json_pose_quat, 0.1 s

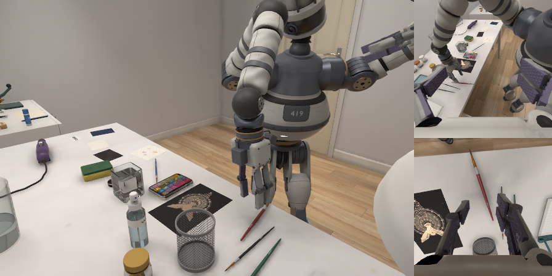R 440 -192 79, 4 11 -99, 77 63 10, 50. L 319 74 405, -30 -84 -44, -91 40 -14, 120. Camera 984 -281 445, -93 -4 -37, -4 100 -1
{"right": {"position": [0.440, -0.192, 0.079], "rotation": [0.006, -0.424, -0.904, -0.058], "gripper": 0.050}, "left": {"position": [0.319, 0.074, 0.405], "rotation": [0.407, 0.436, -0.730, 0.335], "gripper": 0.120}}

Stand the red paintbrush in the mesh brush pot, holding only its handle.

{"right": {"position": [0.438, -0.183, 0.069], "rotation": [-0.008, -0.395, -0.917, -0.048]}, "left": {"position": [0.318, 0.074, 0.406]}}
